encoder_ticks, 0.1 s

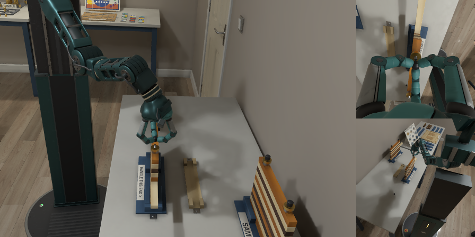R joints -32 45 64 19 -74 152, 559 343 259, 0 0 -100, -49 -87 0, 11, tips 0 -14 136, 12 7 136, -11 7 136. Torso joints 835. Base. Camera 1448 204 864, -84 20 -50, 19 98 6
1681,2565,2777,2260,1207,3780,11,0,-14,136,12,7,136,-11,7,136,835,0,0,2048

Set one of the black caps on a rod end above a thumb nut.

1680,2563,2769,2261,1218,3777,0,0,-7,132,2,-2,128,-2,0,128,835,0,0,2048
